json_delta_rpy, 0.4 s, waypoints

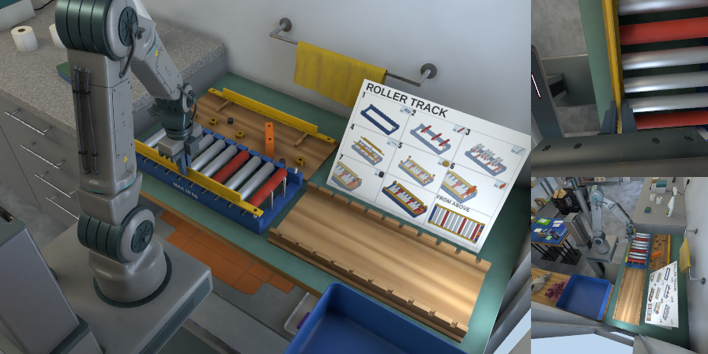R 350 103 95, 0 1 -100, 100 0 0, 6. Base. Camera -247 -539 912, 59 39 -70, 56 -83 1

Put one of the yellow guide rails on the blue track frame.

{"arm": {"position": {"x": -0.7, "y": 0.1, "z": -16.8}, "grip": 0.00}}
